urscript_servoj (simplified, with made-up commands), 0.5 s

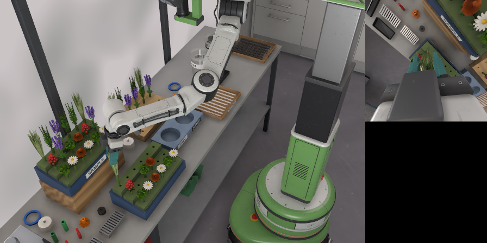R joints -106 70 76 54 -65 -76 -1, 512 639 1036, 13 19 -97, 82 -57 0, 35. Torso joints 592. Base. Camera -285 1319 2192, 40 -59 -70, -85 -52 -5
servoj([-1.8534, 1.2204, 1.3203, 0.9454, -1.1384, -1.3297, -0.0154])
rq_move(161)
set_torso([0.592])
set_base([0.000, 0.000, 0.0000])

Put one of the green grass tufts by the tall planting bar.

servoj([-1.8608, 1.2025, 1.3252, 0.9514, -1.1270, -1.3179, -0.0154])
rq_move(165)
